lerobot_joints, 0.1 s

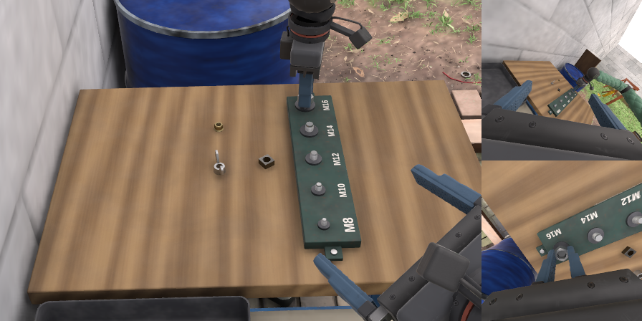R joints 110 79 -113 120 92 -85 64, 617 -475 891, 0 0 -100, 41 91 0, 23. L joints 48 29 -24 118 -94 64 11, 726 32 1135, 26 -94 -23, -86 -33 40, 110. Torso joints 560. Camera 932 389 1575, -16 -72 -68, -97 24 -1
{"right_j1.pos": 110.1, "right_j2.pos": 78.8, "right_j3.pos": -112.8, "right_j4.pos": 119.9, "right_j5.pos": 91.7, "right_j6.pos": -85.2, "right_j7.pos": 64.4, "right_grip.pos": 21, "left_j1.pos": 48.4, "left_j2.pos": 29.0, "left_j3.pos": -24.0, "left_j4.pos": 118.4, "left_j5.pos": -93.8, "left_j6.pos": 64.3, "left_j7.pos": 11.2, "left_grip.pos": 100, "t1.pos": 559.7}

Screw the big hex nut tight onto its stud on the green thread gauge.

{"right_j1.pos": 109.6, "right_j2.pos": 78.8, "right_j3.pos": -112.3, "right_j4.pos": 119.9, "right_j5.pos": 91.7, "right_j6.pos": -85.2, "right_j7.pos": 91.9, "right_grip.pos": 0, "left_j1.pos": 48.3, "left_j2.pos": 29.0, "left_j3.pos": -24.0, "left_j4.pos": 118.4, "left_j5.pos": -93.8, "left_j6.pos": 64.3, "left_j7.pos": 11.2, "left_grip.pos": 100, "t1.pos": 559.8}
